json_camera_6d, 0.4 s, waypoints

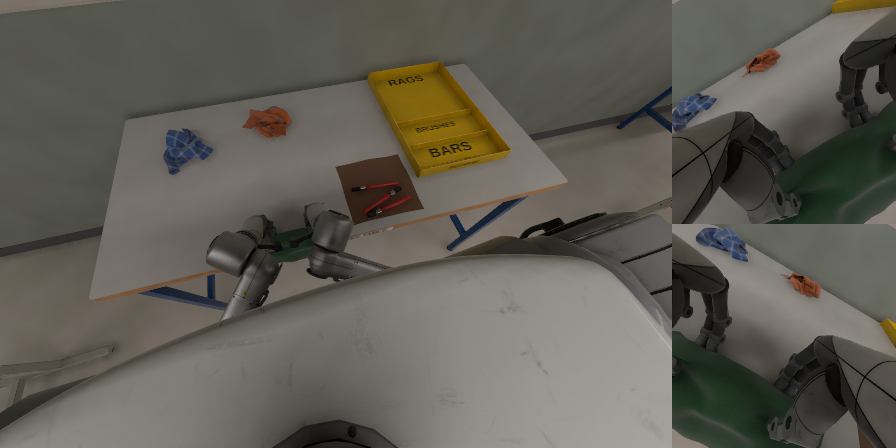R -74 19 706, -13 48 87, -24 -86 44, 32, tips 14 23 134, 26 71 135, 7 70 136, -11 46 61. L -199 47 693, 14 42 90, 25 87 -44, 31, tips 14 -22 134, 25 -69 135, 7 -69 136, -11 -46 60. Base. Camera 1462, 0 -44 -90
{"right": {"position": [-0.074, 0.019, 0.706], "rotation": [-0.961, 0.157, -0.228, -0.245, -0.865, 0.439], "gripper": 0.032, "thumb": [0.014, 0.023, 0.134], "index": [0.026, 0.071, 0.135], "middle": [0.007, 0.070, 0.136], "ring": [-0.011, 0.046, 0.061]}, "left": {"position": [-0.199, 0.047, 0.693], "rotation": [0.960, -0.281, -0.016, 0.246, 0.865, -0.437], "gripper": 0.031, "thumb": [0.014, -0.022, 0.134], "index": [0.025, -0.069, 0.135], "middle": [0.007, -0.069, 0.136], "ring": [-0.011, -0.046, 0.060]}, "base": [0.000, 0.000, 0.000]}

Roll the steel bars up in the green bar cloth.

{"right": {"position": [-0.075, 0.016, 0.705], "rotation": [-0.961, 0.156, -0.228, -0.245, -0.864, 0.440], "gripper": 0.015, "thumb": [0.016, 0.043, 0.130], "index": [0.025, 0.063, 0.133], "middle": [0.007, 0.059, 0.132], "ring": [-0.011, 0.046, 0.060]}, "left": {"position": [-0.199, 0.046, 0.692], "rotation": [0.960, -0.280, -0.017, 0.244, 0.864, -0.441], "gripper": 0.015, "thumb": [0.016, -0.044, 0.129], "index": [0.024, -0.060, 0.133], "middle": [0.006, -0.059, 0.132], "ring": [-0.011, -0.046, 0.060]}, "base": [0.000, 0.000, 0.000]}
